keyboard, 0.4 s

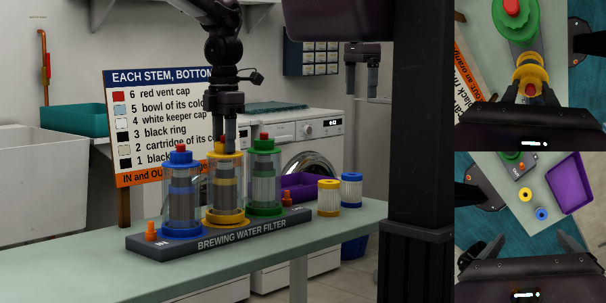R 332 132 1715, 0 100 0, -26 0 97, 110. L -7 233 1504, 0 100 0, 45 0 -89, 47. Base. Camera 1218, 0 16 99, 100 0 0

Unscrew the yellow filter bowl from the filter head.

L> a1 q45 x9
